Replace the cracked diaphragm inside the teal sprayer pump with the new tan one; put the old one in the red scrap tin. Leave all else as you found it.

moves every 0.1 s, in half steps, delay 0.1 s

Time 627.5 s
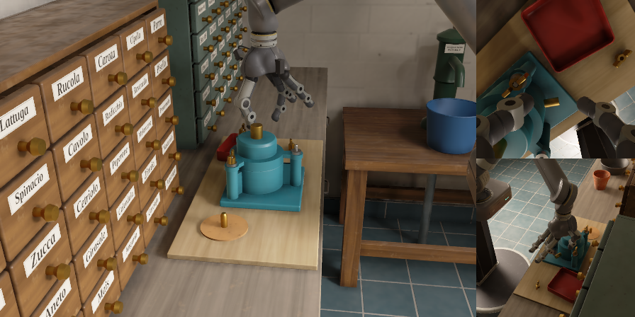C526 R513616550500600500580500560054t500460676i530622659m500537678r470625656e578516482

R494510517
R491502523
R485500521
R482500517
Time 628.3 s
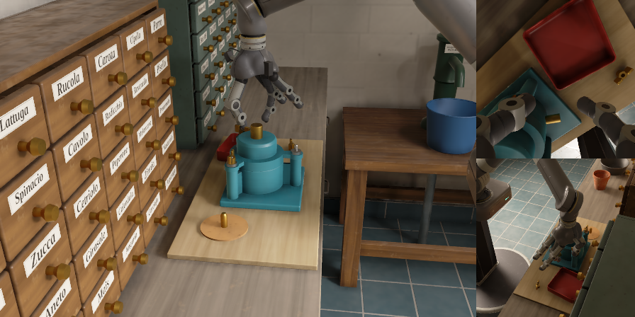C526 R505618555500600500580500560051t500463675i530622659m500537678r470625656e571523487

R480502453t500495501
R505500448t500495501
R533496460t500496501
R549498482t500497500
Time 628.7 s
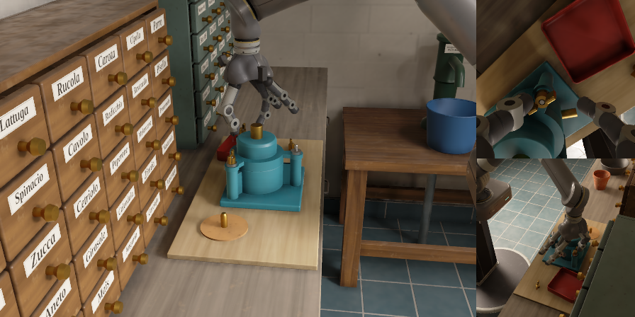C526 R504618547500600500580500560055t500459676i530622659m500537678r470625656e572521482

R548500513t500499500
R535498536t500501500
R512498548t500503499
R489500551t500505499
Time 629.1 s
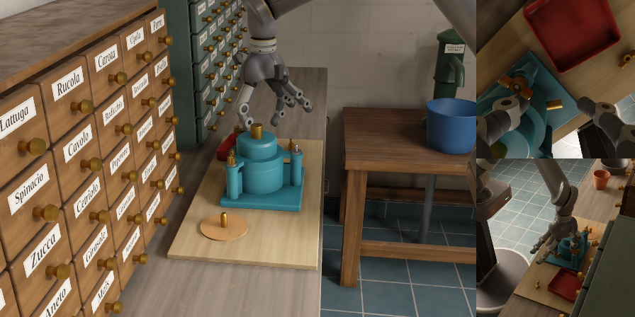C526 R513618549500600500580500560059t500455677i530622659m500537678r470625656e578516482

R460502542t500505499
R439502534t500503500
R447504490
R464498457
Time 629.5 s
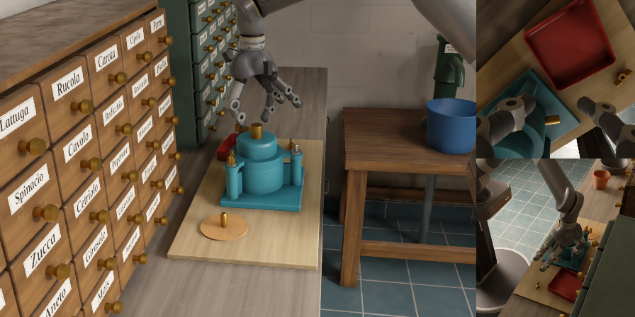C526 R505618556500600500580500561051t500463675i530622659m500537678r470625656e572522487

R489498446t500497501
R515500450t500496501
R538500465t500496501e527474469
R550500488
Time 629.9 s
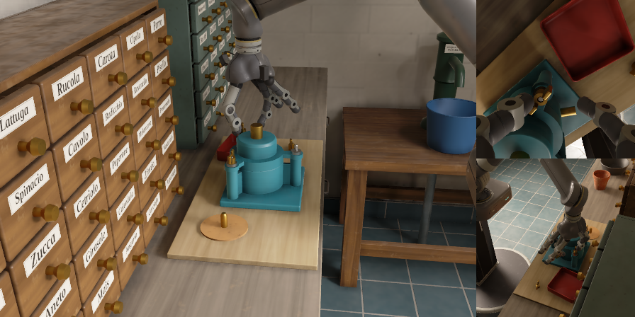C526 R505618546500600500580500560054t500460676i530622659m500537678r470625656e573520482

R543500520
R529498543
R503500550t500503499
R477500548t500504499
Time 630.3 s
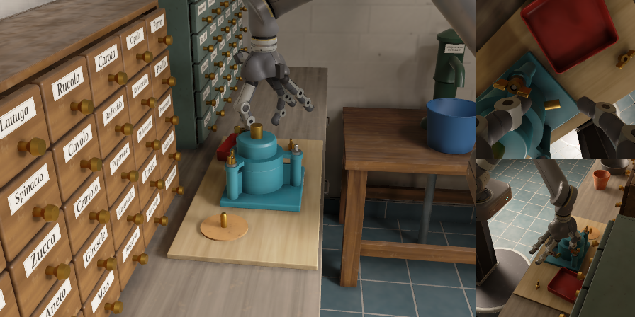C526 R513618551500600500580500560057t500457676i530622659m500537678r470625656e577517482

R452500532
R446502504
R455500474
R472500453t500497501
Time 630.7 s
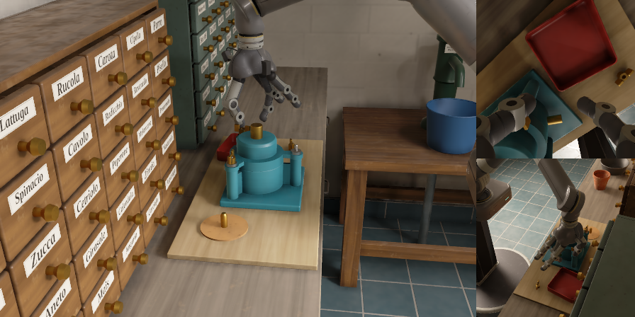C526 R505618555500600500580500560051t500463675i530622659m500537678r470625656e572523487

R497500448t500496501
R524500454t500496501
R544498475t500497501
R551498501t500499500
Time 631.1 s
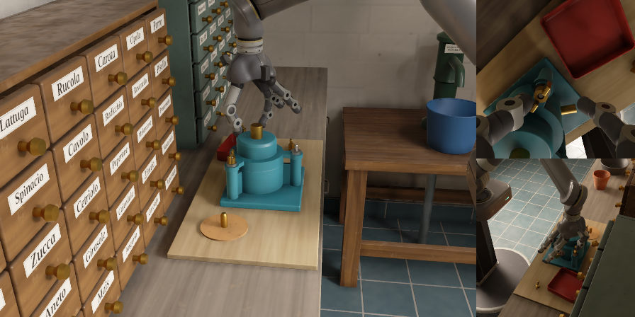C526 R507617545500600500580500560056t500458676i530622659m500537678r470625656e576518480

R539500529
R521500546
R495500550t500503499
R469500546t500503499
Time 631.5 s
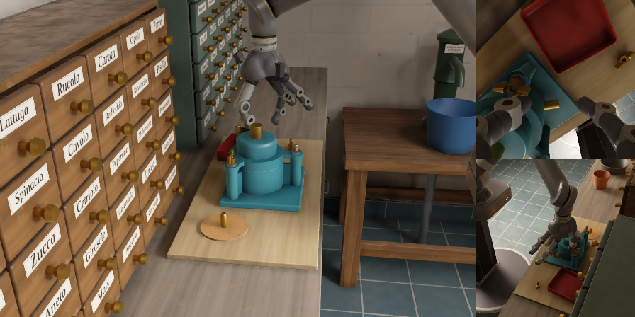C526 R513617551500600500580500560056t500458676i530622659m500537678r470625656e577517482

R450504522t500502500
R448502493t500501500
R464498476
R479498473
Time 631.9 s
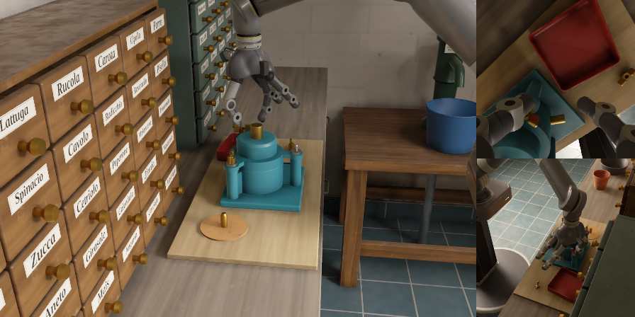C526 R504617554500600500580500560054t500461676i530622659m500537678r470625656e571523487

R483498474
R479498475502500498500
R486502470503500495500
R497504469503500495500
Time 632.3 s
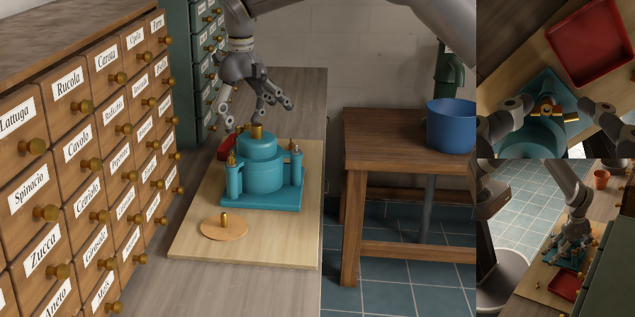C526 R499617547502600502580497560054t500461676i530622659m500537678r470625656e569525482

R503502478
hold
hold
hold
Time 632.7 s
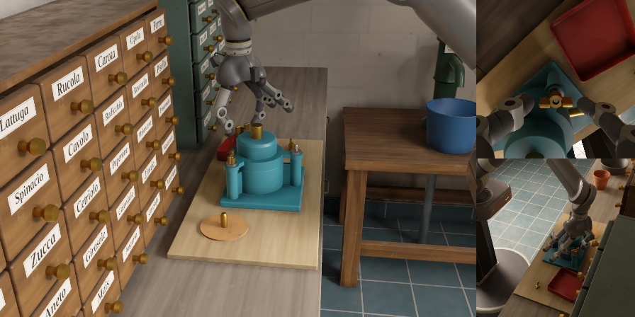C526 R500618545503600503580496560054t500461676i530622659m500537678r470625656e570524480

R500500500t500504500i500502498m500495499
R500502500
Rt500505500m500495500
Rt500505500m500496500
Rt500505500m500496500
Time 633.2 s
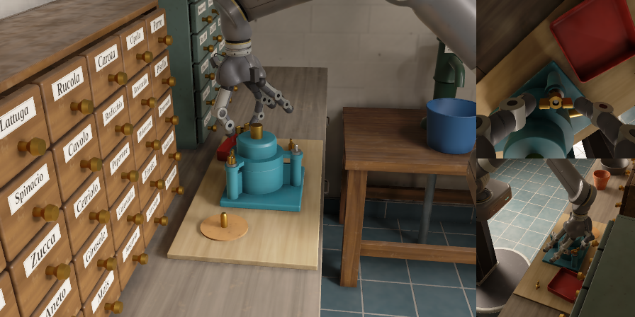C526 R500618545503600502580496560045t500464676i530621660m500533678r470625656e570524480

Rt500505500m500496500
R500494500t500505499i500502498m500491498r500498502
R500486500t500512497i500499501m500480494r500493506
R500476500t500517494i500495504m500472489
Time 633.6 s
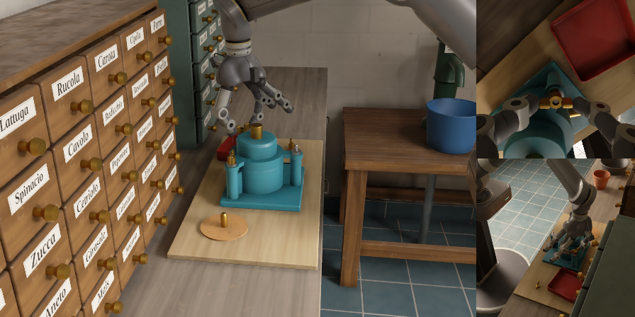C526 R500618545503600502580496560039t500468676i530621660m500530678r470625657e570524480

R500468498t500515495i500492506m500476492r500493506
R500454492t500515496i500491506m500478493r500492506
R502442482t500513496i500492506m500480494r500492506
R506440456i500492505m500481494r500492506
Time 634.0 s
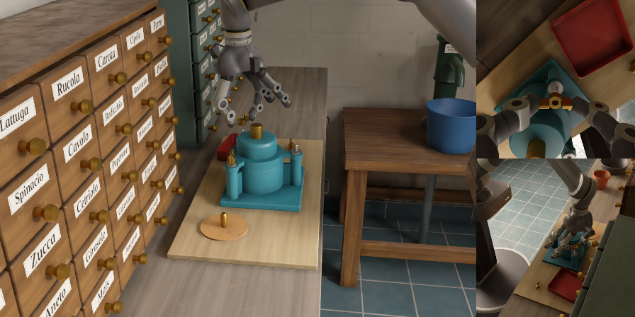C526 R499610544503600502580496560036t500469675i530613666m500528677r470617664e572522480

R505448429t500512497i500492505m500482495r500492505
R507468411t500511497i500496503r500492505
R509486404i500495503m500483495r500493504
R509502402i500497502r500493504
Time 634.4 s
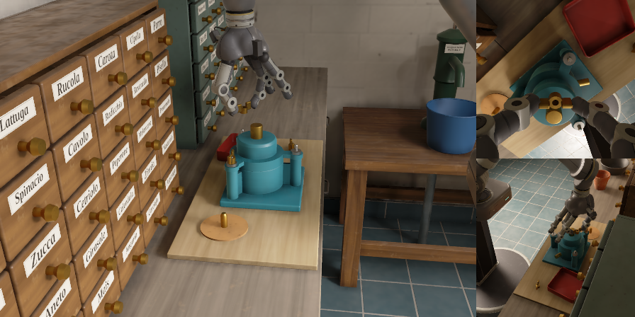C526 R501600530502600503580496560036t500469675i530605672m500529678r470607671e580515473

R508512401t500510497i500502499m500484495r500494503
R508522401r500495502
R509528404r500496502e521494453
R508536408r500496502e518498457
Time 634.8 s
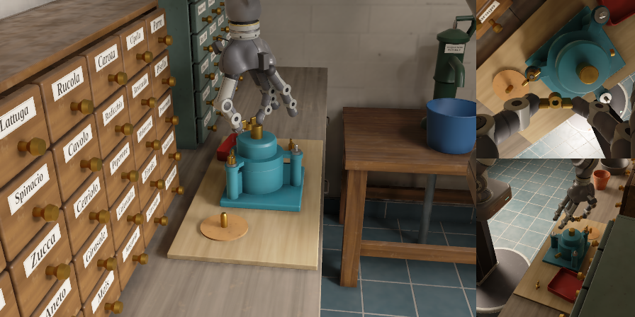C526 R503603505503600503580496560036t500469675i530604673m500529678r470599675e588511460

R507544411
R508550416
R508556420
R506564426
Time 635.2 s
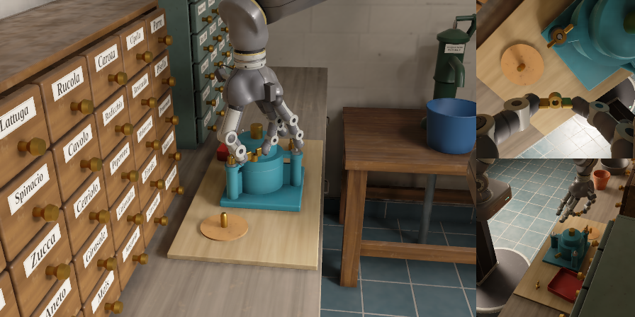C526 R505612488503600503580496560036t500469675i530606672m500529678r470596676e591511454

R506572434
R506582446
R503584458
R502576474
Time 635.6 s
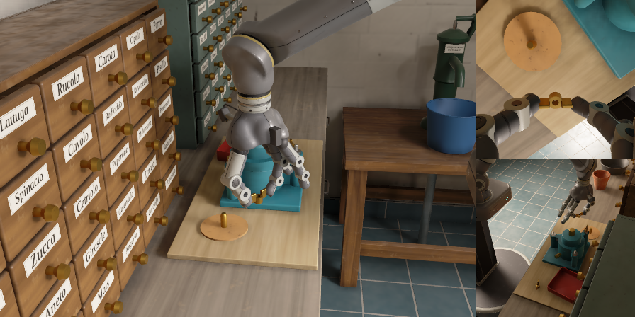C526 R506628473503600503580496560036t500469675i530606672m500529678r470596676e589515446

R503560488
R502542498
R500528500
R500516500
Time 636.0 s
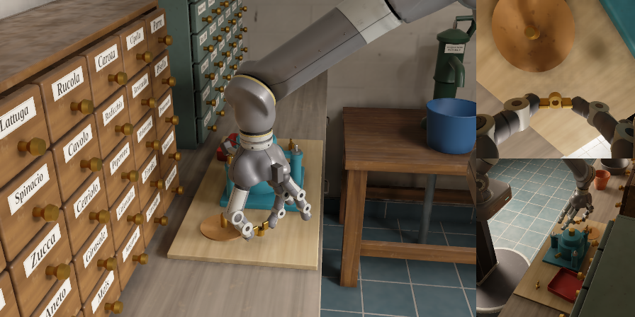C526 R506642469503600502580496560036t500469675i530606672m500529678r470596676e584520443

R500508500
R500504502
hold
hold
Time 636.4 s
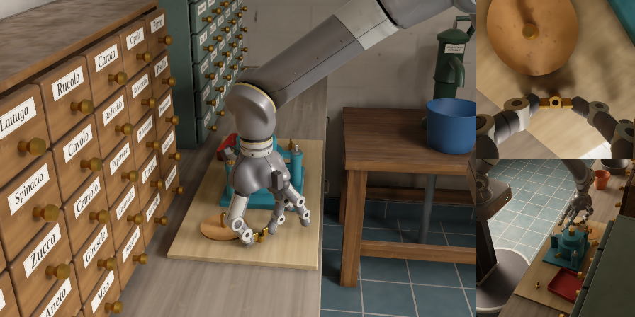C526 R506645469503600502580496560036t500469675i530606672m500529678r470596676e583521443

hold
Rt500505499i500501499m500492498
R500500500t500501500i500501500m500499500
Rt500498500m500501500
Rt500497500m500502500
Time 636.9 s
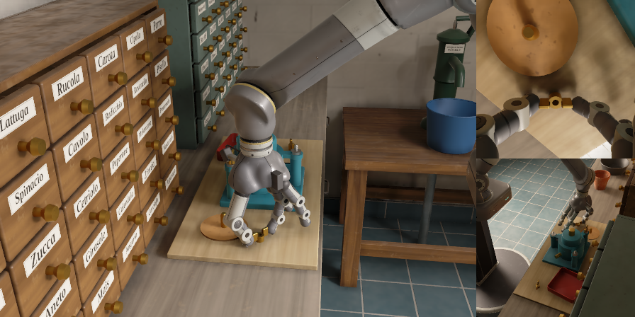C526 R506645469503600502580496560039t500468676i530605672m500530678r470596676e583521443

R500494500t500496500m500503500
R500488500t500493500i500505497m500507500r500508496
R500482500i500512492r500517490
R502476502500502500500t500496500i500512491r500517490
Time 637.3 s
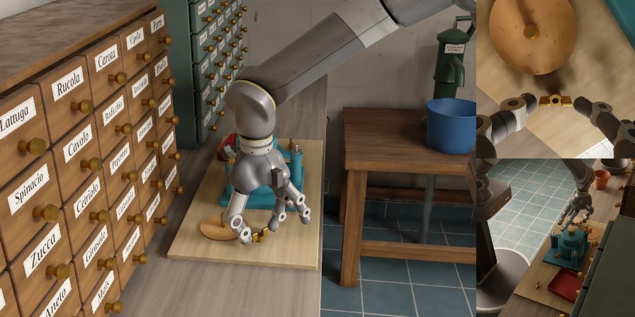C526 R506643469503600502580496560048t500463676i530609670m500535678r470599675e583520443

R502464509500514500500i500507494r500516489
R500454516500524500500i500505496r500514489
R500448527500530500500i500505496r500511491
R502446537498534502500r500508494
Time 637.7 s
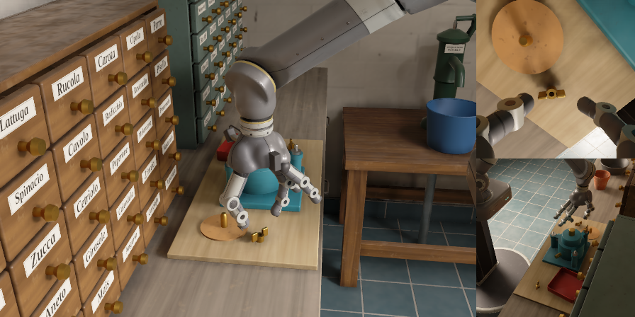C526 R506633473503600502589497546053t500461676i530616664m500538678r470620660e587517444

R502446546498536502500i500505496
R504448548500536500500i500505496
R503452550500536500500i500505496
R503454552500536502500i500505496
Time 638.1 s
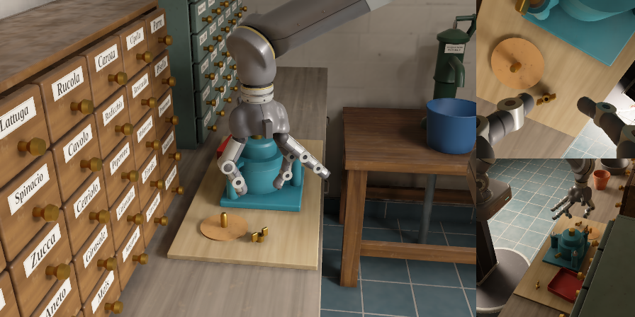C526 R507622482502600500597498523054t500461676i530621661m500538678r470625657e589514447

R502456554500536502500
R502458554500534500500
R502464556502534500500
R504470558502534500500i500502498
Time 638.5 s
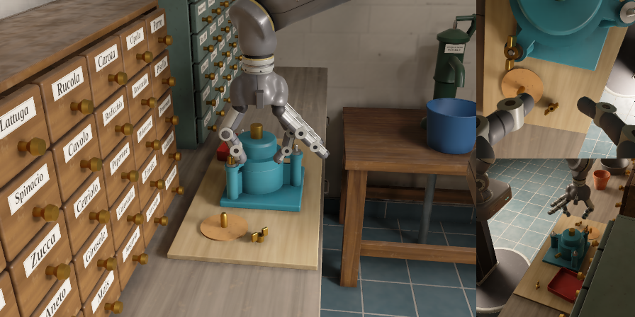C526 R508613494501600500600499496054t500461676i530623659m500538678r470625657e590513450

R504488548500530500500
R501508533500522500500
R498510516
R499504504502502502500
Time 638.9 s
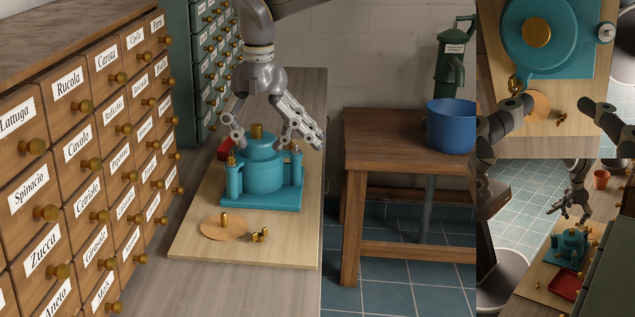C526 R508611503501600500597499476054t500461676i530623659m500538678r470625657e587514451

Ri500503497
R502500498500500500500
hold
R500502500
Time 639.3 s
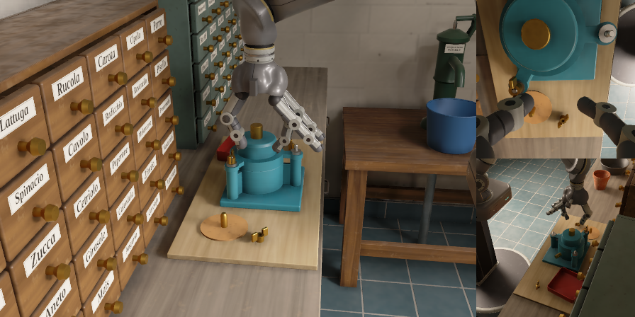C526 R508611503500600500597500475054t500461676i530622659m500538678r470625657e587514451

R500518500
R498534500
R497532503
R498522510
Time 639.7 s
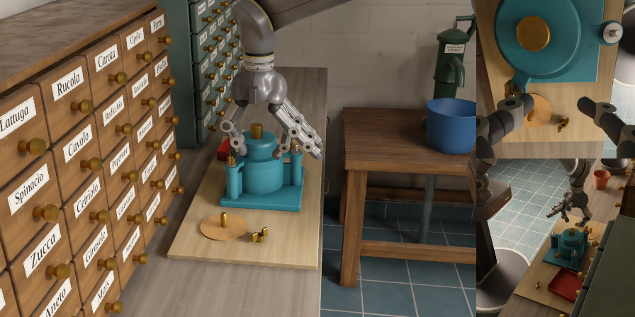C526 R508616503500600500597500475054t500461676i530622659m500538678r470625657e586515451

R496510518
R493502523
R487500522
R482500517
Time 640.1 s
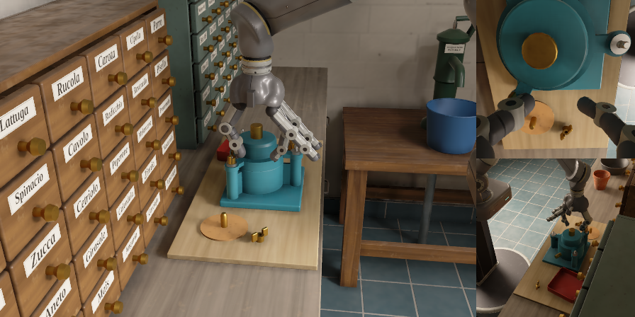C526 R506618507500600500597500476051t500463675i530622659m500538678r470625657e582517453

R475500513t500497501
R468500505t500496501
R461500489t500495501
R461500471t500495501
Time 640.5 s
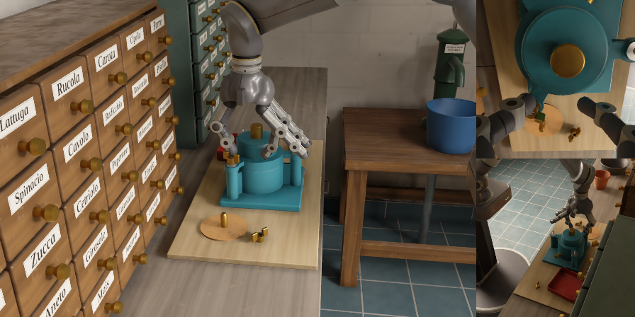C526 R501618509500600500597500475052t500463676i530622659m500538678r470625657e579520454

R481500457t500495501
R505500450
R529498459
R544498479t500501500
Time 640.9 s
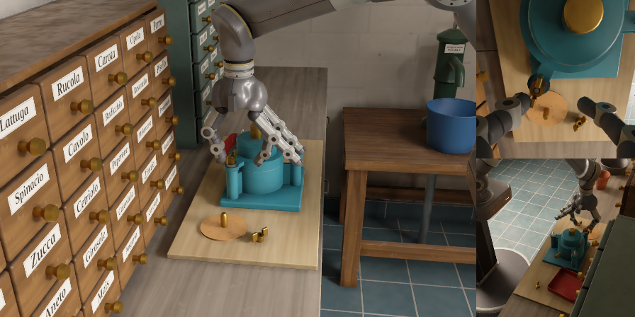C526 R500618499500600500597500475058t500456677i530622659m500538678r470625657e580520449

R546500504t500503499
R541500528t500504499
R521500546t500505499
R500500557t500504499
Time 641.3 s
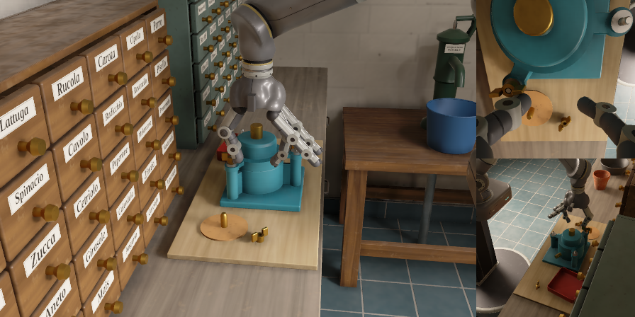C526 R508618503499600500597501476055t500459676i530622659m500538678r470625657e585516451

R476500546
R457500527
R451500499
R456500476t500496501
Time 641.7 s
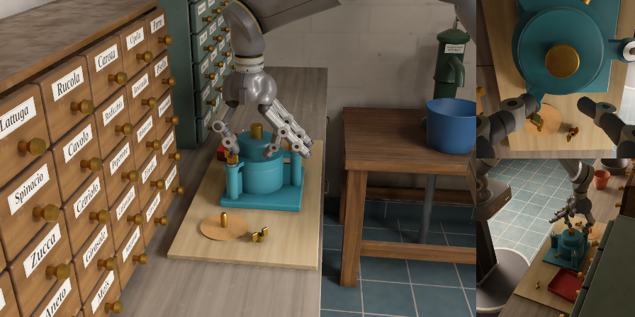C526 R502618509500600500597500475050t500464675i530622659m500538678r470625657e579519454

R475500458
R497500448t500496501
R524500456
R541498472
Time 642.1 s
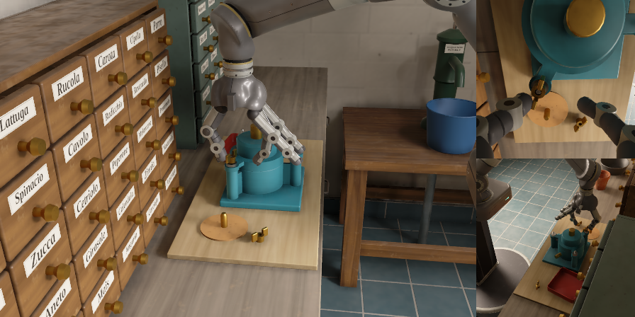C526 R498618501500600500597500475056t500458676i530622659m500538678r470625657e578521451

R547498500
R542498524
R526500541t500503500
R506500555t500504500
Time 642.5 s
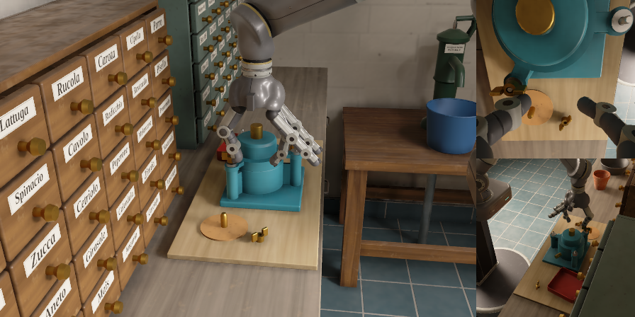C526 R507618501499600500597501476057t500458676i530622659m500538678r470625657e585516449

R479500549
R458500532
R450502505
R453502481t500497500
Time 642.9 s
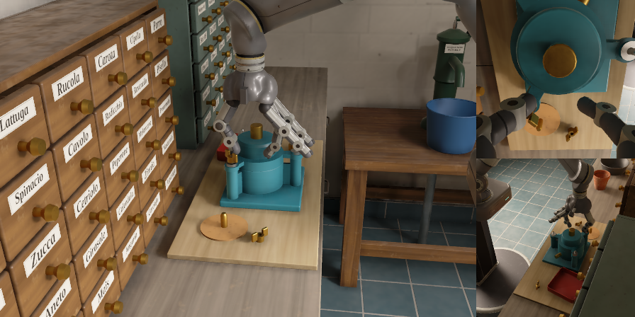C526 R501618509500600500597500475051t500464676i530622659m500538678r470625657e578520454

R472500461t500496500
R493500449t500496500
R519498453t500497500
R538498467
